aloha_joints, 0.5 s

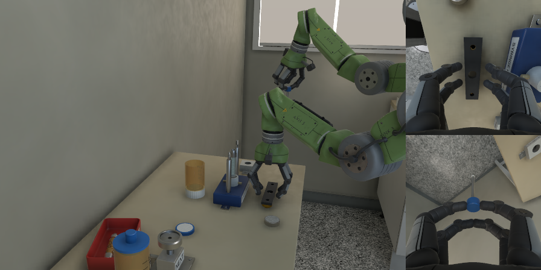R joints 25 -7 76 57 130 134 40, 537 -414 250, 31 -15 -94, 43 90 0, 17, tips 18 -16 131, 18 17 131, -18 5 130, -18 -6 130. L joints -31 -3 35 73 48 -132 -89, 437 -16 29, 0 0 -100, 98 20 0, 41, tips 18 29 146, 18 -28 147, -18 -29 147, -18 29 146. Torso joints 825. Base. Camera 119 941 519, 47 -83 -31, -87 -49 0
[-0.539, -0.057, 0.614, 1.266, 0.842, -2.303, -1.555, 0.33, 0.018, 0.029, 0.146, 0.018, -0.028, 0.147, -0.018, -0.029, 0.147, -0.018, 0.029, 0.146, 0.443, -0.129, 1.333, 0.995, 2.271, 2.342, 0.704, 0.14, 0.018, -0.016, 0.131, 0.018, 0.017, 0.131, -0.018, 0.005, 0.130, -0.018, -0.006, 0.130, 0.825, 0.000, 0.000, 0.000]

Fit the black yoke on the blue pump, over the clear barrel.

[-0.538, -0.057, 0.602, 1.268, 0.828, -2.282, -1.568, 0.23, 0.019, 0.020, 0.146, 0.018, -0.023, 0.147, -0.018, -0.022, 0.147, -0.018, 0.020, 0.146, 0.443, -0.129, 1.334, 0.994, 2.271, 2.342, 0.703, 0.02, 0.019, -0.002, 0.122, 0.019, -0.006, 0.115, -0.018, -0.015, 0.115, -0.018, 0.014, 0.115, 0.825, 0.000, 0.000, 0.000]
